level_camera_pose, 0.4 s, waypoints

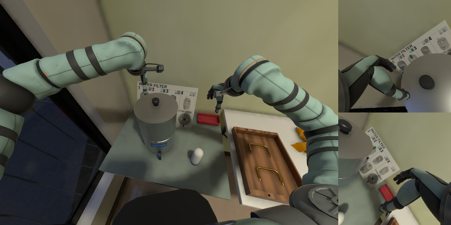R 186 314 348, 0 100 0, -10 0 99, 68, tips 13 -1 105, 18 81 106, 3 79 105. L -104 286 423, 0 100 0, 16 0 -99, 66, tips 13 0 105, 18 -78 106, 4 -79 105. Base. Camera 728, 1 73 68, 100 -1 0
R546579337500600500490500599068t500500500i500500500m500500500 L474571356500600500516500401066t500500500i500500500m500500500 B500500500

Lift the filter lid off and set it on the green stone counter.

R543572335500600499511501599062t500505500i500496500m500499500 L484575352500600500516500401051t500492500i500506500m500507500 B500499501
